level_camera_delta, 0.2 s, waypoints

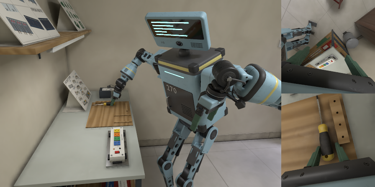R -249 691 1573, -41 91 -5, -13 0 99, 43. L 241 352 639, -17 97 19, -74 0 -67, 110. Base. Camera 715, 1 35 94, 100 -2 0

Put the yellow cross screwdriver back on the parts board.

R500499499500500499500 L500500500 B500500500
